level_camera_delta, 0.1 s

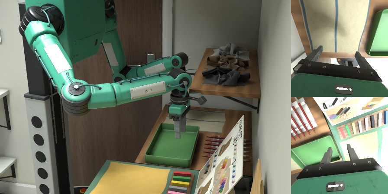R 126 648 1339, 3 100 -2, -40 0 -92, 50. L 161 720 1863, 0 100 0, -41 0 -91, 110. Base. Camera 1629, 0 35 94, 100 1 0

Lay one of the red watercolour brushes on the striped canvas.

R489523515497496491476 L500500500500500500500
